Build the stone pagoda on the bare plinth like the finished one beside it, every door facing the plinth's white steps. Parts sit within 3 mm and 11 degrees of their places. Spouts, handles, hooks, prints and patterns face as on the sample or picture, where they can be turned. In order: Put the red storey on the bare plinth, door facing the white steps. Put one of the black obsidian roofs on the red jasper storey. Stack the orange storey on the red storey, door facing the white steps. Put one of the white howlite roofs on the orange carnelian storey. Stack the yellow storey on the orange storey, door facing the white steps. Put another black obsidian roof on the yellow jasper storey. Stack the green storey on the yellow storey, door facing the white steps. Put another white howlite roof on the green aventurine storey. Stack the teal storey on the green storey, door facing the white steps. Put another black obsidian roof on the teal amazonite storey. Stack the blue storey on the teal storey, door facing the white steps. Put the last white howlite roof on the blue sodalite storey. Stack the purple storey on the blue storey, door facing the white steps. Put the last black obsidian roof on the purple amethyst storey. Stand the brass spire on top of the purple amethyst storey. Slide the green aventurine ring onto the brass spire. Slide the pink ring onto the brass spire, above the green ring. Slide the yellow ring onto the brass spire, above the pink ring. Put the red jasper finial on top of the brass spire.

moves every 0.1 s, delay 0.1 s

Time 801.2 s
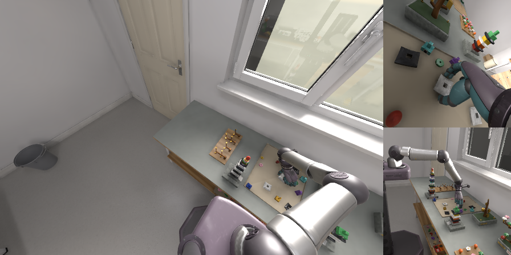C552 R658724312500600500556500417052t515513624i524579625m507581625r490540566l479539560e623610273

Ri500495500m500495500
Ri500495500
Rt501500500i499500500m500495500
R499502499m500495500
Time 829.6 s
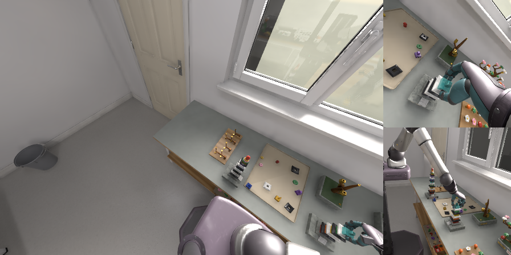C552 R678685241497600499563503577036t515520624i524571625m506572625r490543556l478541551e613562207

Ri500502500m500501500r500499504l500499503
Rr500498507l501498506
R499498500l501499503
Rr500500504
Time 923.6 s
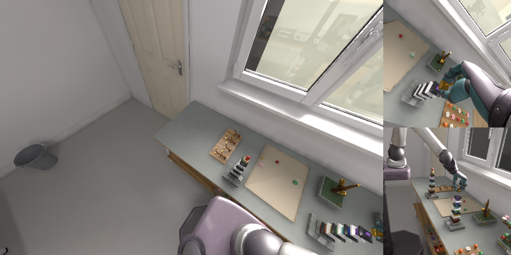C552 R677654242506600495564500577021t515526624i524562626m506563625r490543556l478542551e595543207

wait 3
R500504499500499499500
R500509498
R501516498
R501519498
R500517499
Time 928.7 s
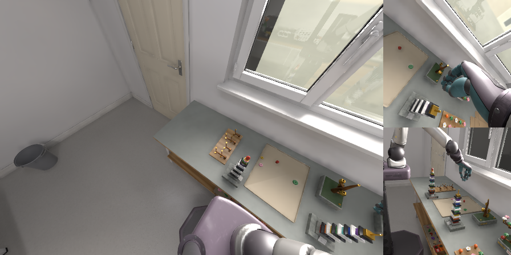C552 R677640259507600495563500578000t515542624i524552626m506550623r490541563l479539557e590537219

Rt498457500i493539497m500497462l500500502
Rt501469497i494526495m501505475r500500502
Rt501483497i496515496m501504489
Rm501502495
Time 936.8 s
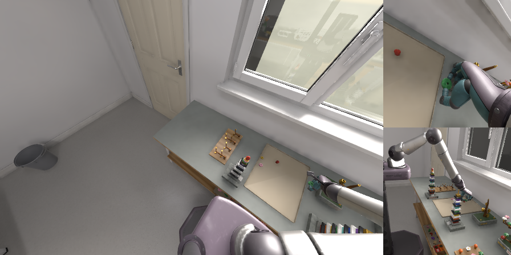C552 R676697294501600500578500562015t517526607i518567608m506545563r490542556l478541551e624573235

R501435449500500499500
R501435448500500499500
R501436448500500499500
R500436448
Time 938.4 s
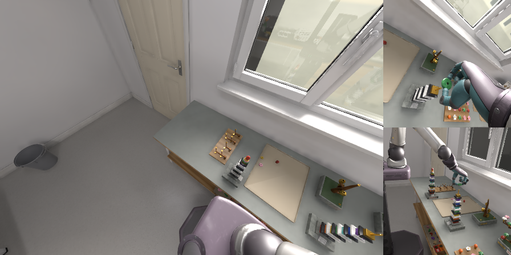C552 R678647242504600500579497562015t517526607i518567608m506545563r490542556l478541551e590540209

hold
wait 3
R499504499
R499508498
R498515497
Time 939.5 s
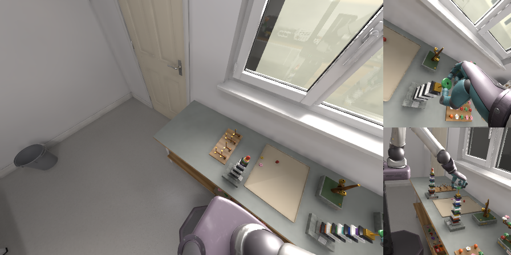C552 R678654241504600500579497562015t517526607i518567608m506545563r490542556l478541551e593543206

R499506500
R499503500
hold
hold
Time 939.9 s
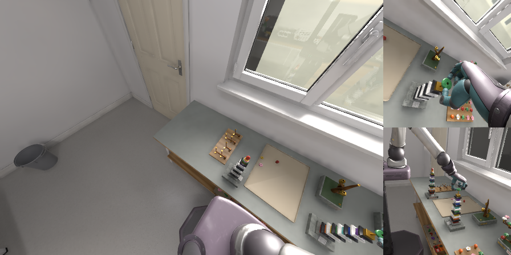C552 R678656240504600500579497562015t517526607i518567608m506545563r490542556l478541551e594544204

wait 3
R499505501
R500511501
R500517501
R501519501
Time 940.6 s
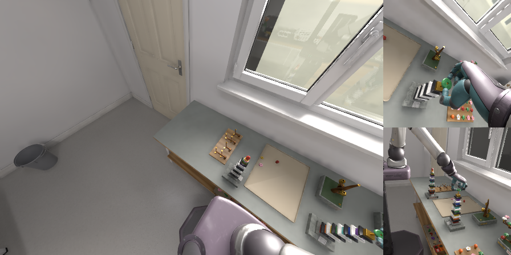C552 R678658241504600500579497562015t517526607i518567608m506545563r490542556l478541551e596546203

R500517500
R499512500
R499506500500500500500
hold
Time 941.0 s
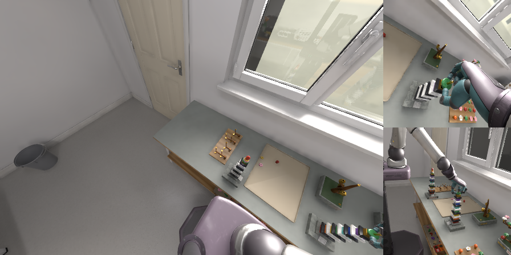C552 R678663241504600500579497562015t517526607i518567608m506545563r490542556l478541551e598549201

hold
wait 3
R498500501
hold
hold
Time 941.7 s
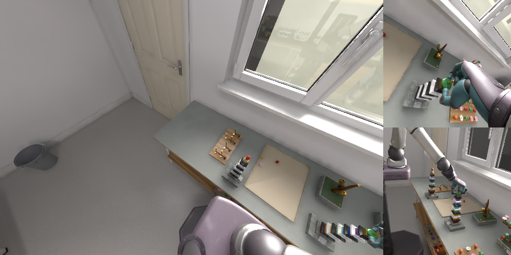C552 R678664241504600500579497562015t517526607i518567608m506545563r490542556l478541551e599549201

R499500500
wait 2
Rt500502500i500497499
Rt500500501i500499500
Rt500498500i500502500
Rt500495500i500504500
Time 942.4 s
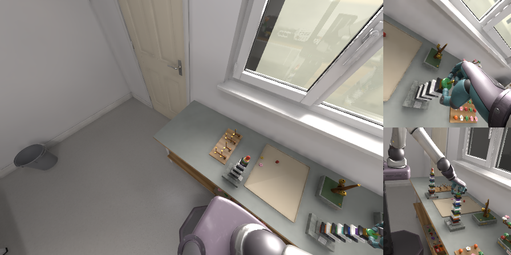C552 R678664241504600500579497562016t517525607i517567608m506545563r490542556l478541551e599549201

Rt499493499i499507499m500499503r500499502l500499501
Rm500500506r500497503l501497503
Rt499498500m500500506r500499506l500498505
Rt500501500i500501500m500500506r500499504
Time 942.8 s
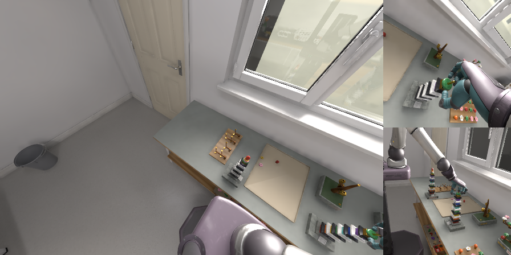C552 R678664241504600500579497562025t516519606i517573608m506544566r490541558l478540552e599550201

Rm500499505r500500503l501500503
Rm500499504r500500502l501500502
Rm500500503r500500502
Rr500500502l500500502
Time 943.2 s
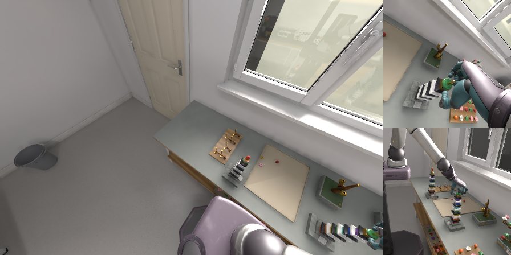C552 R678664241504600500579497562024t516520606i517574608m506543574r490540563l479539557e599550201

R499496500r500500502
R499490500r500500502
R499479500l500500501
R499467501r500500501
R498461502
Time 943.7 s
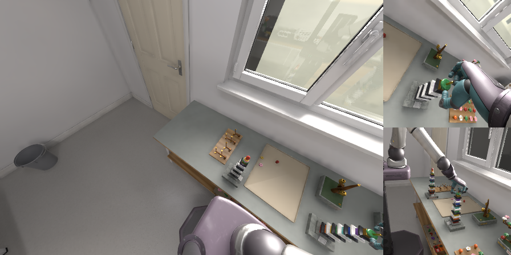C552 R678662241504600500579497562024t516520606i517574608m506544574r490540565l479539559e598548202

R496461505500499500500
R491471513i500499500
R485485525500498501500t500503499i500496499m500500498r500501498l501501499
R478502540500496501500t501500500i500499500m500499500r500500501l500501500
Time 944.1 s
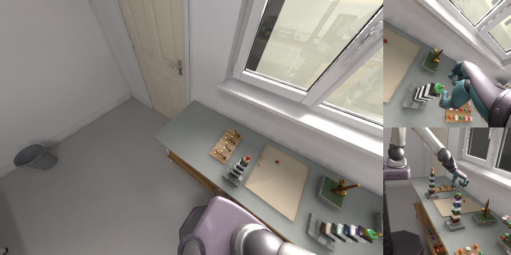C552 R678650242504600500578497562024t516520606i517574608m506544574r490540566l478539559e591541207

R471518552500495501500t501503499i501496499m500500498r500500499l500501499
R467530560500493501500t500500501i500500501m500500501r500500501l500500501
R464538563500493501500
R464542564500493500500
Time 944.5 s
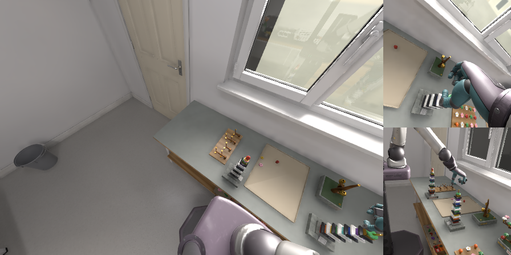C552 R669655259502600500574498567020t517522606i517571607m506543573r490540565l479539559e594541213

R463544564500493500500
R463544564500493500500
R464544564500492501500
R464544564500492501500
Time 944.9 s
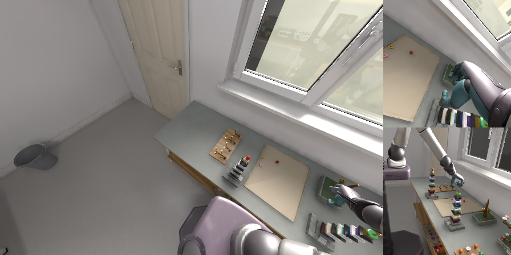C552 R657669280502600500569499572021t516521607i517572608m506544574r490540566l479539559e606549218

R464544564500492501500e538538534
R464544563500493500500e536541538
R464543563500493500500e533544543
R464544563500493500500e529545548
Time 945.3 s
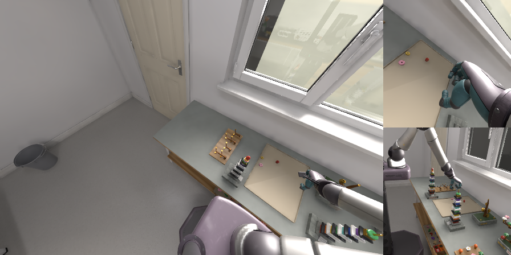C552 R648682299501600500563499578021t516521607i517572608m506544574r490540566l479539559e615558227

R464545563500492500500e525547552
R465546560500493500500e520549552
R467546556500494500500e515551551
R471546549500495501500e511550546
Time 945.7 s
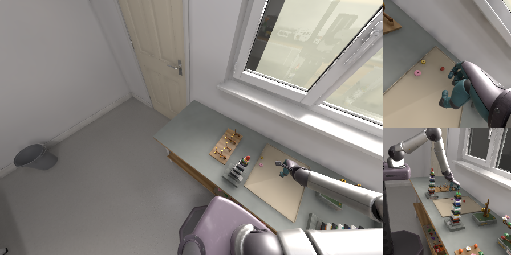C552 R635698321500600500556500583021t516521607i517572608m506544574r490540566l479539560e625577247

R476544541
R482540531
R487536521
R492528512
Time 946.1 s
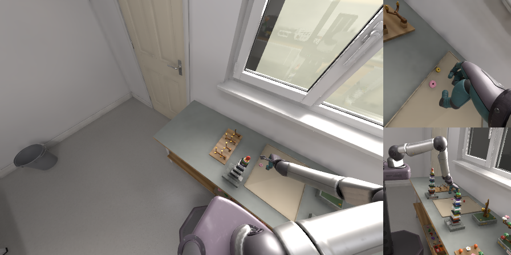C552 R628711333499600499553501585021t516521607i517572608m506544574r490540566l479539560e627588257

R496521506
R499512502
R499506500
R499502500
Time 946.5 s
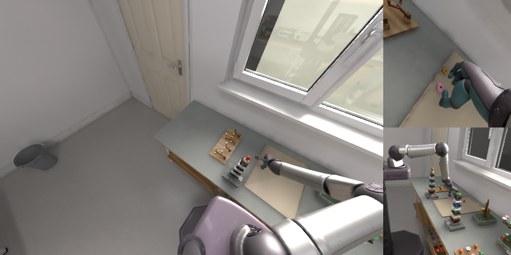C552 R627719337500600500553501585021t516521607i517572608m506544574r490540566l479539560e628597261

hold
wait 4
R500499499
R501499498
hold
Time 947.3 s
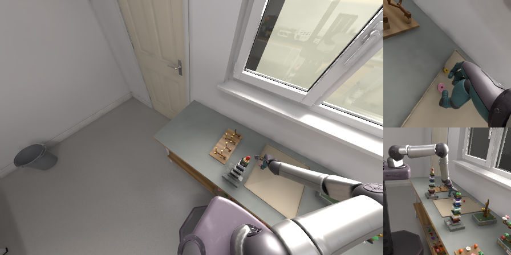C552 R627720337500600500553500585021t516521607i517572608m506544574r490540566l479539560e628597261

hold
hold
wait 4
R499505499
R500511499
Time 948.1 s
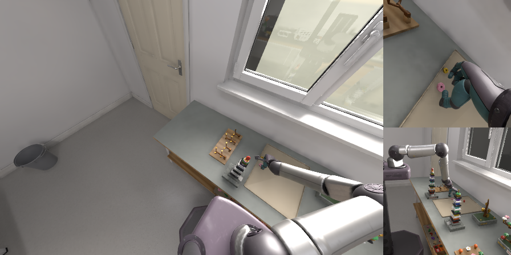C552 R627720337500600500553500585021t516521607i517572608m506544574r490540566l479539560e628597260

R500519498e504523497
R500523498
R499522498
R500516499
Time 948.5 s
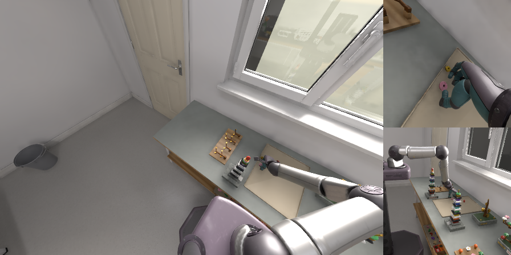C552 R627725336499600500553501585021t516521607i517572608m506544574r490540566l479539560e629602260

R499509500
hold
hold
Rt501505499i500495500
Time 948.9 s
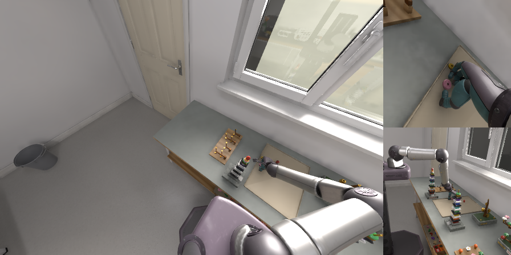C552 R627729336500600500553500585021t516521607i517571608m506544574r490540566l479539560e629606260

hold
hold
Rt501503500i501495500
hold
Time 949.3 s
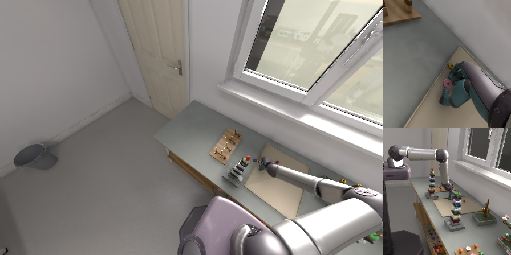C552 R627729337500600500553500585014t517526606i517568607m506544574r490540566l479539560e629606260

Rt500500501i500498500
Rt499499499
Rt499502498i500497498m500500497r500500497l500500497
R500500499l501500497
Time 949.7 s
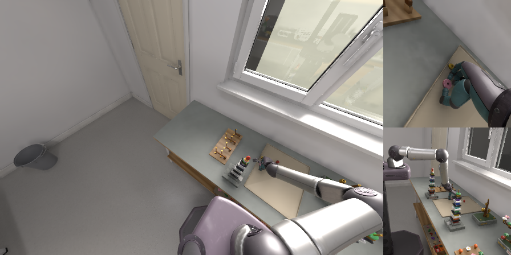C552 R627729337500600500553500585014t517526606i517566607m506544574r490540565l479539559e629606260

R500495499t501504499i501495499m500500497
R500489499m500500497r500500497l501501498
R500479499m500500497l500500498
R500471499t500504499m500500497r500500497l500500498
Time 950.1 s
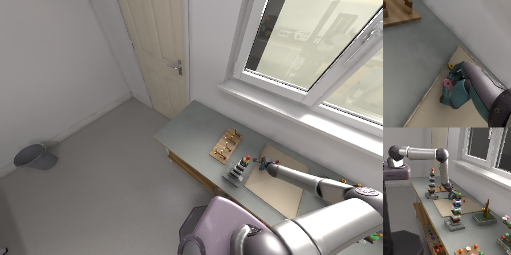C552 R627727336500600500553500585012t518527606i518565608m506544570r490540562l479540556e629605260

R499471499i501495498m500500497r500500497l500500498
R499477500
R499486499m500500497r500501497l500501498
hold
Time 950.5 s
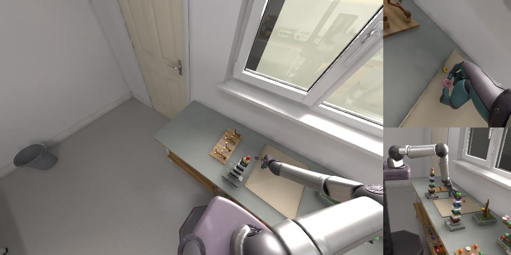C552 R627718336500600500553500585012t518528606i518565608m506544566r491540558l479540553e628596260

Rm500500497r499501498l500501498
hold
hold
R501493498m500501499r500502499l500501499
